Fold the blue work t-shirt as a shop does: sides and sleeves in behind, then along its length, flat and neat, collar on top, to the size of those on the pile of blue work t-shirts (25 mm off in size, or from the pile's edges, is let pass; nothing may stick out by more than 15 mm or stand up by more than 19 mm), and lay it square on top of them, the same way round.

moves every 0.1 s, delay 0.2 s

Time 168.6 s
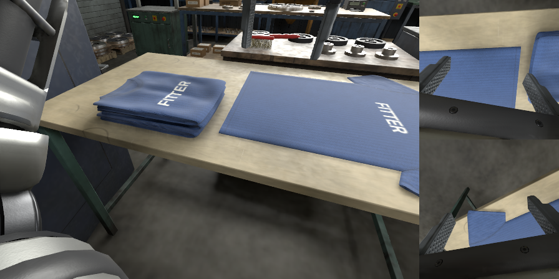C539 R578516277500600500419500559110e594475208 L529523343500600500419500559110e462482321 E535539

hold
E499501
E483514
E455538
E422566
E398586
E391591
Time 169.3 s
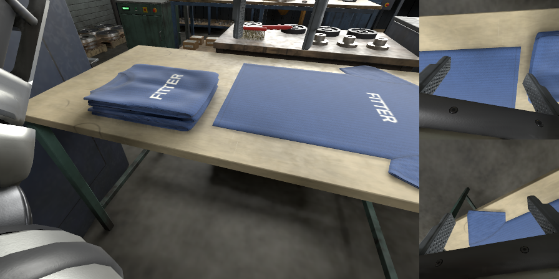C542 R575515283500600500415500553110e595474215 L522522345500600500415500553110e456481319 E532542

E405579
E437553
hold
hold
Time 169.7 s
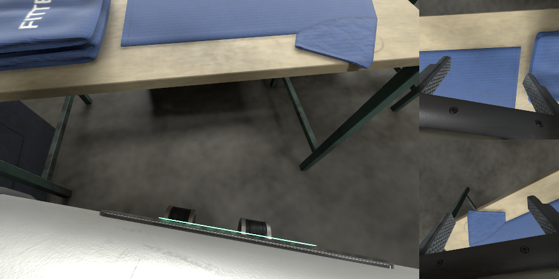C563 R546509316500600500401500511110e593469264 L471516349500600500401500511110e422475298 E506563

hold
hold
hold
hold
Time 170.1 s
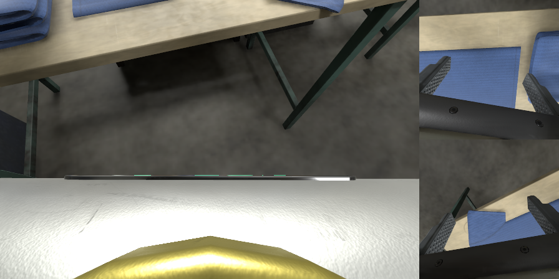C569 R537508323500600500400500500110e590467276 L458515347500600500400500500110e416474290 E500569

E500499
E500486
E500460
E500435
E500425
E500438
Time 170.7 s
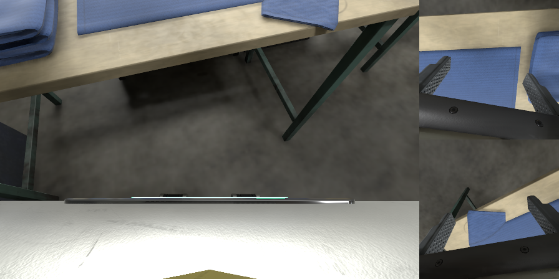C563 R537509321500600500400500500110e590469274 L459516346500600500400500500110e416475289 E500563

hold
hold
hold
hold
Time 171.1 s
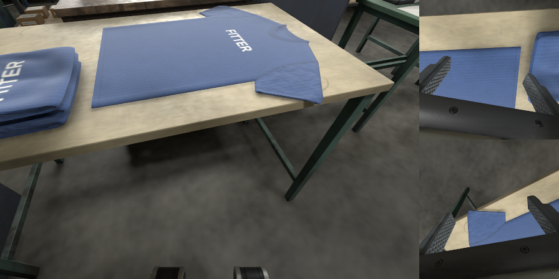C549 R537513317500600500400500500110e590472270 L459520342500600500400500500110e416479285 E500549

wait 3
B500500497
B500500486
B500500472
R501500500 L501500500 B500500458
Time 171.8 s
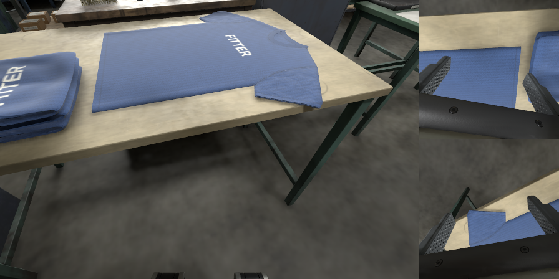C548 R537513317500600500400500500110e590472270 L459520342500600500400500500110e416479285 E500549

L501500500 B500500447
R501500500 L501500500 B500500438
R501500499 L501500500 B500500432
L501500500 B500500429
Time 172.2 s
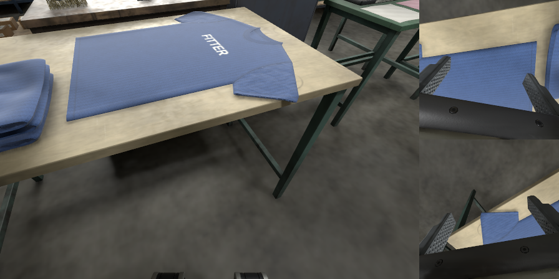C548 R537513317500600500400500501110e590472270 L459520342500600500400500500110e416479285 E500549

B500500429
R500500500 B500500433
B500500441
B500500451
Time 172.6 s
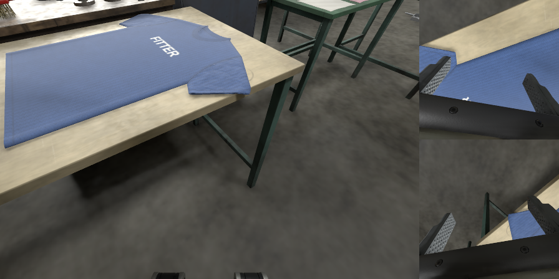C548 R537513317500600500400500500110e590472270 L459520342500600500400500500110e417479285 E500549

B500500463
R499500500 L499500500 B500500476
hold
R498500501 L498500500 B506500499
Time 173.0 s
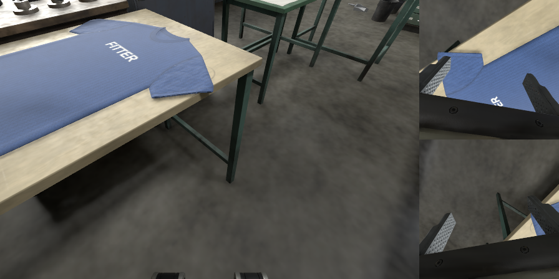C548 R537513317500600500400500500110e590472270 L459520342500600500400500500110e417479285 E500549

B518500501
B530500501
R501501502 B541500501
B550500500
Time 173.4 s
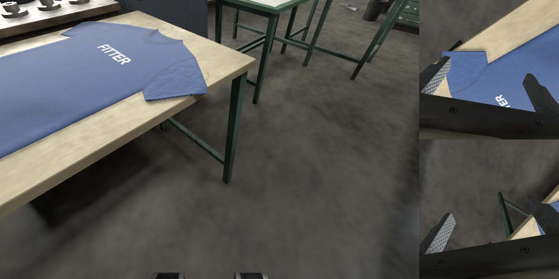C548 R537513317500600500400500500110e590472270 L459520342500600501400500500110e416479285 E500549

B557500500
B561500500
B563500500
B563500500
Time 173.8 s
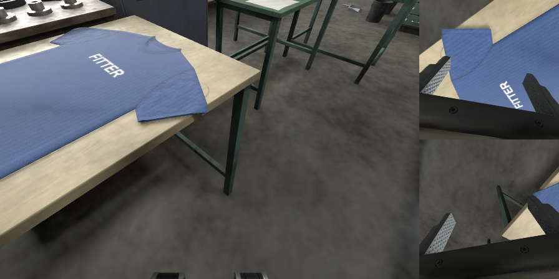C548 R537513317500600500400500500110e590472270 L459520342500600500400500500110e416479285 E500549

B559500501
B553500501
B546500500
B537500500
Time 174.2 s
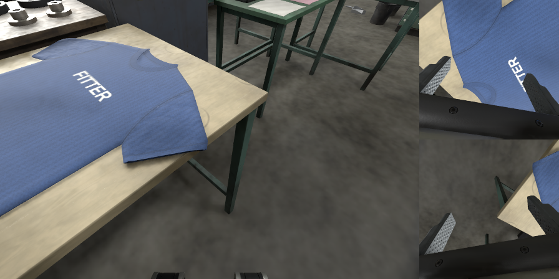C548 R537513317500600500400500500110e590472270 L459520342500600500400500500110e416479285 E500549

B525500500
B513500500
B503500503
B499500511
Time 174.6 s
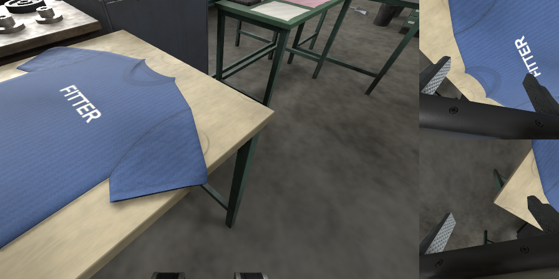C549 R537513317500600500400500500110e590472269 L459520342500600500400500500110e416479285 E500549

B499500522
L499500500 B500500533
R499500501 B501500543
R499500500 B501500553
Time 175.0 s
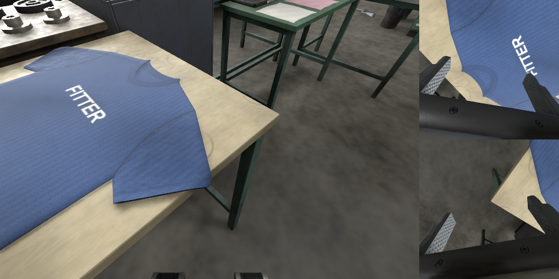C548 R537513317500600500400500500110e590472270 L459520342500600500400500500110e416479285 E500549

L499500500 B500500561
B500500567
R499500500 B500500572
B500500575
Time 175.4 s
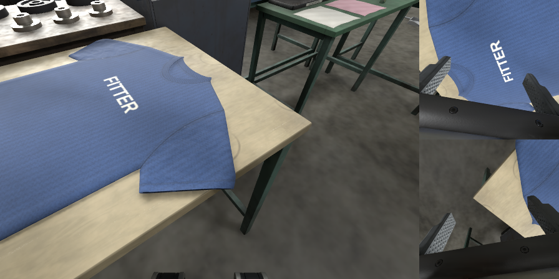C548 R537513317500600500400500500110e590472270 L459520342500600500400500500110e416479285 E500549

B500500577
L500500499 B500500576
B500500574
B500500570
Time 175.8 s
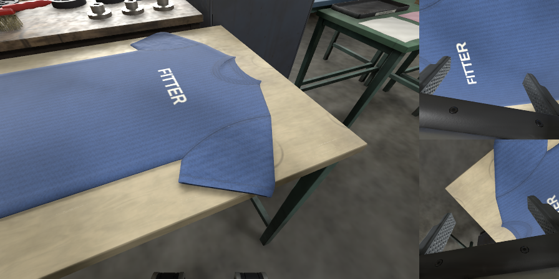C548 R537513317500600500400500500110e590472270 L458520342500600500400500500110e416479285 E500549

B500500564
B500500557
B500500548
R501500500 B500500539
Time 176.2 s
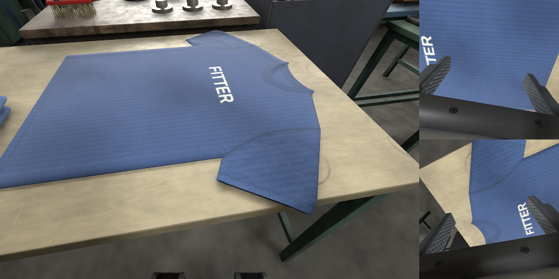C548 R537513317500600500400500500110e590472270 L458520341500600500400500500110e416479285 E500549

L501500501 B500500528
B500500517
R501500499 L502500500
hold
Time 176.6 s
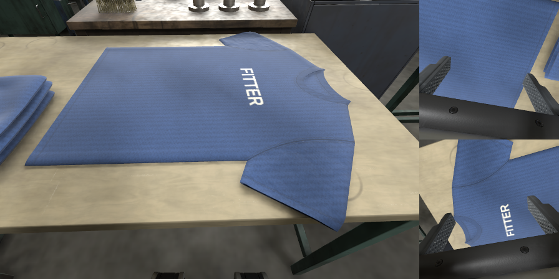C548 R537513317500600500400500501110e590472270 L459520342500600500400500500110e416479285 E500549

hold
hold
hold
B505500500
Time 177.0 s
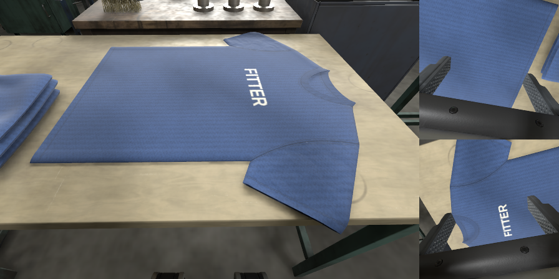C548 R537513317500600500400500500110e590472270 L459520342500600500400500500110e416479285 E500549

B518500500
B534500500
B544500500
B545500501
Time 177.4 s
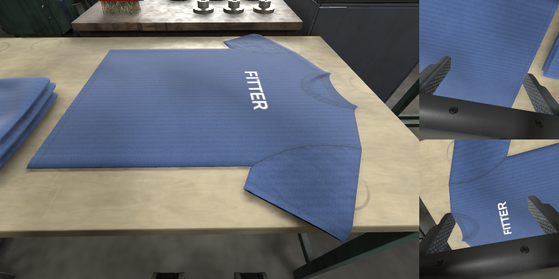C548 R537513317500600500400500500110e590472269 L459520342500600501400500501110e416479284 E500549

B536500501
B521500500
hold
hold
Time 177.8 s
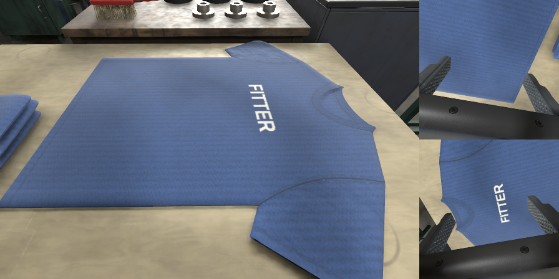C549 R537513317500600500400500501110e590472268 L459520342500600500400500500110e416479283 E500549

hold
hold
hold
hold
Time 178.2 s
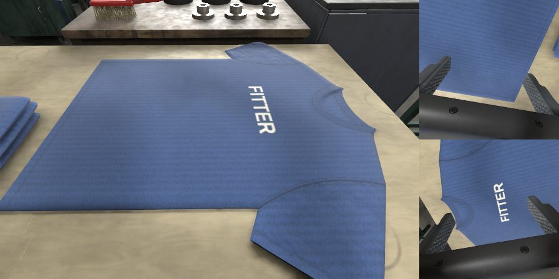C548 R537513317500600500400500500110e590472270 L459520342500600500400500500110e416479285 E500549

R500499500 L500499500
R500495500e500495500 L500495500e500495500
R500487500e500486500 L500487500e500486500
R500480500e500480500 L500480500e500480500
R500479500e500479500 L500479500e500479500
R500484500e500482500 L500484500e500483500
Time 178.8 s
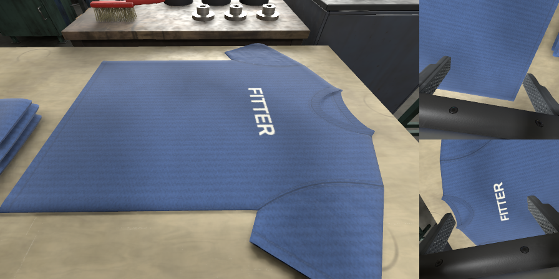C548 R537513317500600500400500500110e590472270 L459520342500600500400500500110e416479285 E500549

R500492500e500490500 L500492500e499490500
L500498500
hold
hold
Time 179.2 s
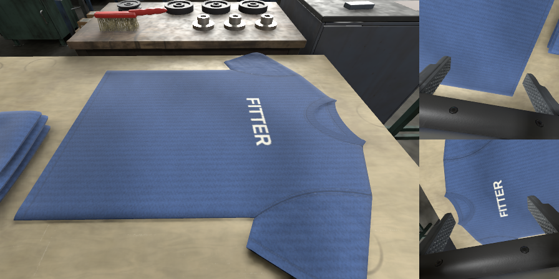C548 R537513317500600500400500500110e590472270 L459520342500600500400500500110e416479285 E500549

hold
R503502505500503500500 L497502502500497500500
R506505511500506500495 L494505505500494500495
R507508515500508500500 L493507507500492500500
